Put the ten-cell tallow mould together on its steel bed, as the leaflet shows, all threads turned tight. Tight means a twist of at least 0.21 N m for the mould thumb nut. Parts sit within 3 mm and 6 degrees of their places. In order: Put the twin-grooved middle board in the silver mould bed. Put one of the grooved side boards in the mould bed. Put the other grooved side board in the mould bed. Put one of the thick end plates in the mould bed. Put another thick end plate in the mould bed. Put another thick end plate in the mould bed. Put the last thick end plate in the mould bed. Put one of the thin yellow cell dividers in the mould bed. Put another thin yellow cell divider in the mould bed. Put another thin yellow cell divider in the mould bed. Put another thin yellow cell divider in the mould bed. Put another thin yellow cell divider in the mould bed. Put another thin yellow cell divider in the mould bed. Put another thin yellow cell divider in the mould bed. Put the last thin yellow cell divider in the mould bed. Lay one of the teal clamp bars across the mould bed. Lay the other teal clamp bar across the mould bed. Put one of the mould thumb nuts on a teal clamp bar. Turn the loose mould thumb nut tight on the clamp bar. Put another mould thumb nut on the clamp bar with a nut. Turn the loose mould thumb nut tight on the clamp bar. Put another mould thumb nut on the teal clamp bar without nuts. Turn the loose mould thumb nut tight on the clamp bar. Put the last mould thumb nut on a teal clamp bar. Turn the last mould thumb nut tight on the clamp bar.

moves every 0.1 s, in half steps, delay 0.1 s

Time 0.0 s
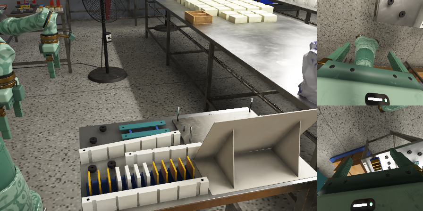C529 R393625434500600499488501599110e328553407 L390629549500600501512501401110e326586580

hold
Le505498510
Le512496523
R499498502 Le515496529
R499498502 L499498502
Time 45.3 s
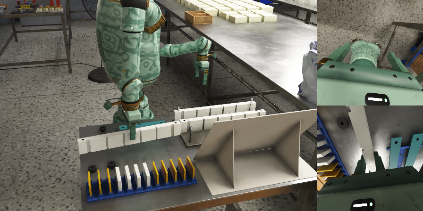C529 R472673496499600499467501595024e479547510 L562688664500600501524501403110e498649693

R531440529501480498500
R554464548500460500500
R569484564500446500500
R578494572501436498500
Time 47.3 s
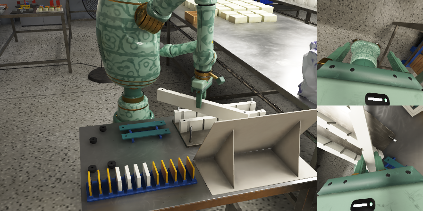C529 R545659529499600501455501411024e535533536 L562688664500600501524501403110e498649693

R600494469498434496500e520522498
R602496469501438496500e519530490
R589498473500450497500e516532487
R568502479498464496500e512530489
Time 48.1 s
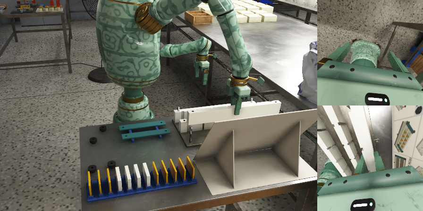C529 R577663520500600500524500403024e543545535 L563689664500600501524501403110e498649693

R499496502
hold
hold
hold
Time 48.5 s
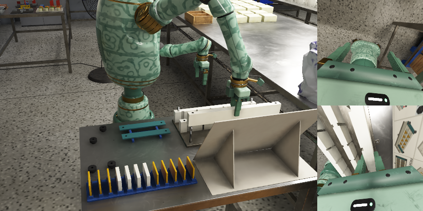C529 R577663520501600500523500403024e543546534 L562689664500600501524501403110e498649693

R496502499
R494510500
R497514500
R498514499
hold
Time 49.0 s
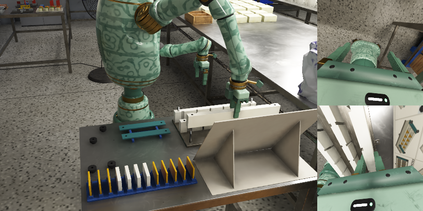C529 R577666520501600500524500403024e544547534 L562689664500600501524501403110e498649693

R499498502
hold
hold
R499514502
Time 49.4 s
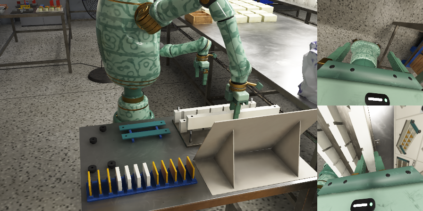C529 R577667520501600500523500403024e544549534 L562689664500600501524501403110e498649693

R497534500
R497544500
R500544500
R500542500
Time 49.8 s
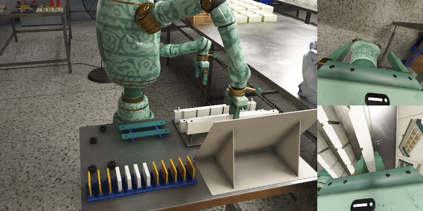C529 R576674520500600500524500403024e547554533 L563689664500600501524501403110e498649693

R499538502
R499528502
R499518502
R500506500
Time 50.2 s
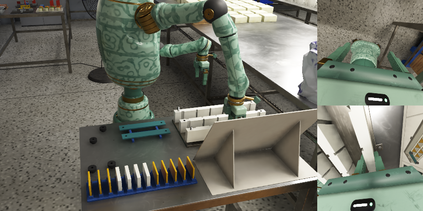C529 R576684520500600500524500403024e549562532 L562689664500600501524501403110e498649693

R497502500500500500510
R497500500500500500509
hold
R500500500
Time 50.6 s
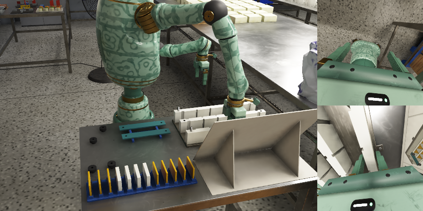C529 R576685520501600500524500403033e549564532 L562689664500600501524501403110e498649693

R500496500
R499478502
R499456502
R500442500
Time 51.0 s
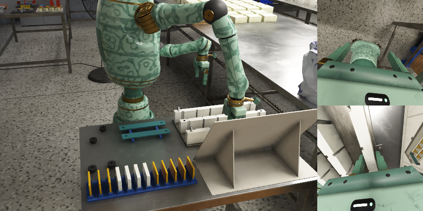C529 R577683520501600500524500403033e549562532 L562689664500600501524501403110e498649693

R500436500
R499448502
R499466502
R498484499
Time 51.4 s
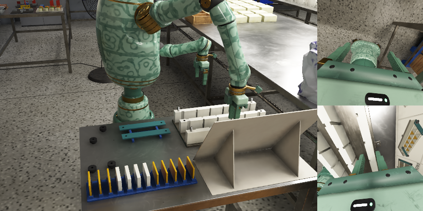C529 R577670520501600500524500403033e545551533 L562689664500600501524501403110e498649693

hold
hold
hold
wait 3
Re487506481
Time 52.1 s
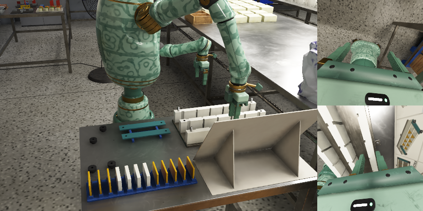C529 R576669520501600500524500403033e545550533 L562689664500600501524501403110e498649693

Re472506465
Re469510463
Re469516463
R500498503e466516463
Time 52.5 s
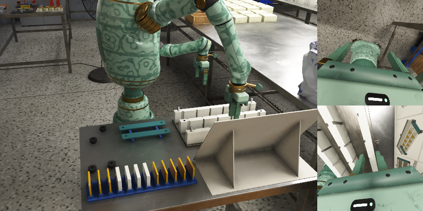C529 R576669520501600500523500403033e540551527 L562688664500600501524501403110e498649693

Re463522460
Re461530459
R498500499502500501500e458536459
R500500500e457542461
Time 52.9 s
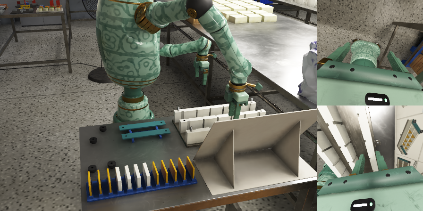C529 R576668520501600500523500403033e532556518 L562689664500600501524501403110e498649693

Re456548462
Re456554465
Re461554472
Re466552479
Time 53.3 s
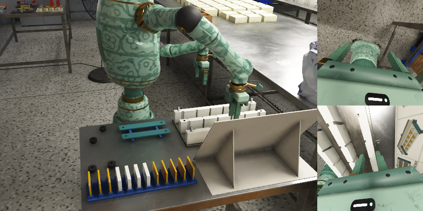C529 R577668520500600501523501403033e522567510 L562689664500600501524501403110e498649693

R499502502e470548485
Re478538492
Re485528493 Le500496503
R499498502
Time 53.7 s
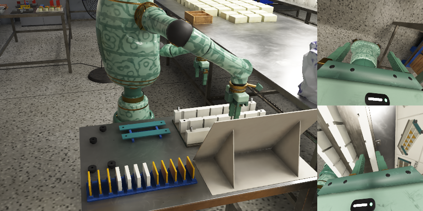C529 R577669520500600501523501403033e515577506 L562689664499600501524501403110e498649693

R500500503500498500500e496512499 Le500504500
Re497506500
hold
hold
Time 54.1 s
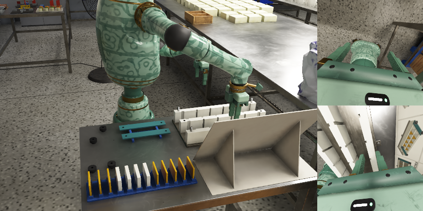C529 R577669520501600501524501403033e514579506 L562689664500600501524501403110e498649693

R496498499500502500487
R478498489500506500500
R456498478500512500500e487444500
R429498463500524500500e477424502
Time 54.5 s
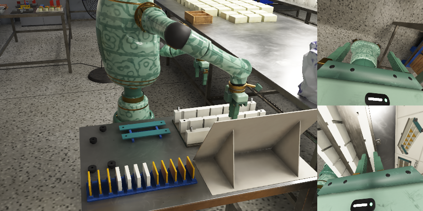C529 R575669519500600501522501402020e514576506 L562689664500600501524501403110e498649693

R407498452500534500500e471416507
R396498446500542500500e468422510
R396496443500546500500e464438509
R396496440499548502500e459452508
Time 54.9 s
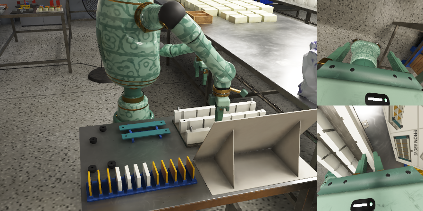C529 R556669509501600501498501400020e508559507 L562689664500600501524501403110e498649693

R396498438499548502500
R400500433500552500500
R402500430500554500500
R404498424499558502500
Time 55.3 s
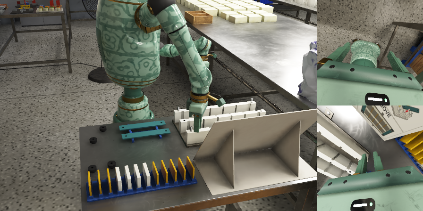C529 R533668495501600500460501408020e498551508 L562689664500600501524501403110e498649693

R406498423500560503500
R410498421502558501500
R412500418500556500500
R415500415499550502500
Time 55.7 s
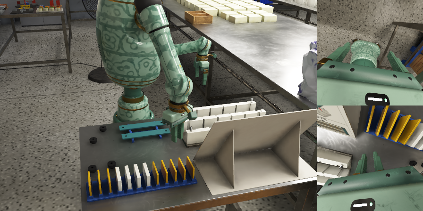C529 R513668478501600500424501435020e487552507 L562689664500600501524501403110e498649693

R419498416499546502500e462534492
R427498425499540502500
R437502436499532502500
R452512449499520502500
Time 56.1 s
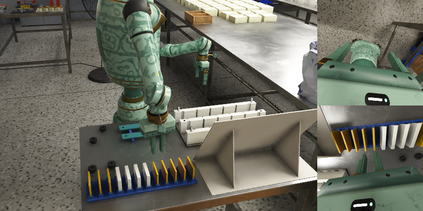C529 R495668459501600500406501467020e479559505 L562688664500600501524501403110e498649693

R467524464499510502500
R483530480
R495528493
R500516500
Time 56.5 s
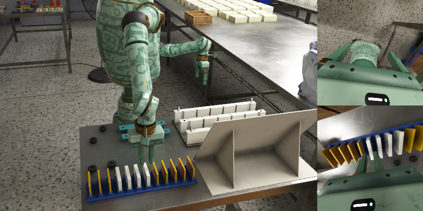C529 R487673451501600500403501477020e478569504 L562688664500600501524501403110e498649693

hold
hold
hold
hold
R498512499498502499500
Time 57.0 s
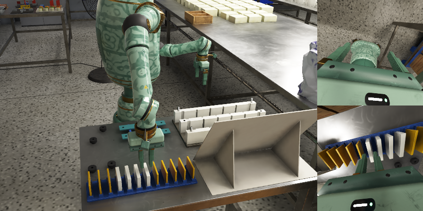C529 R487675451500600499403500477020e479570503 L562688664500600501524501403110e498649693

R497526500
R500534500500500500500
R503534500e487538500
R502528501e465540504
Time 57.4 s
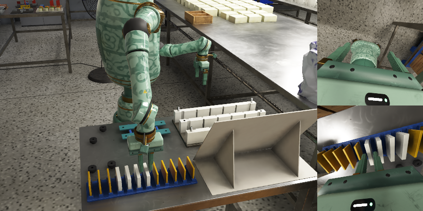C529 R487680451501600499403500477020e479575503 L562688664500600501524501403110e498649693

R497522500e461536509
R497512500e479520506
R498502499499500502480e496508499
hold
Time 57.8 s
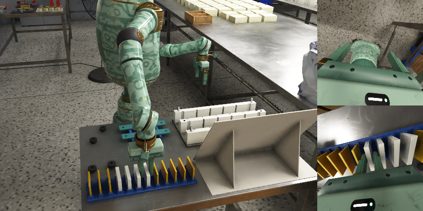C529 R487685451501600499403501478020e473582504 L562688664500600501524501403110e498649693

R500500500500500500500
hold
R499496502
R499476502
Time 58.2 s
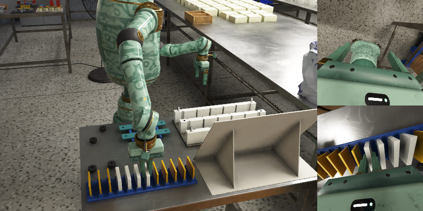C529 R487685451500600499403500477011e473582504 L562688664500600501524501403110e498649693

R499452502
R499430502
R502418504
R514422517
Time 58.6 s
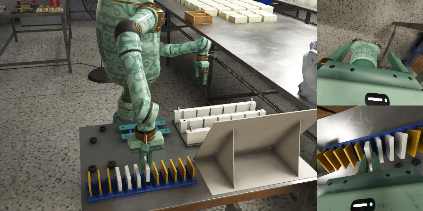C529 R486676451500600498403500477011e471573504 L562688664500600501524501403110e498649693

R532436533
R557462556
R576488578e519454508
R585498585
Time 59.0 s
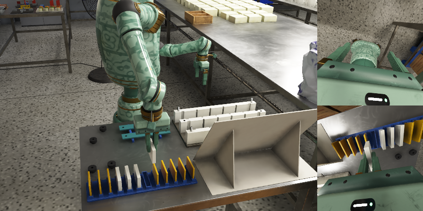C529 R494662458500600498403500477011e471558507 L562688664500600501524501403110e498649693

R586500587
R588500585
R592500581
R594500577e551492499
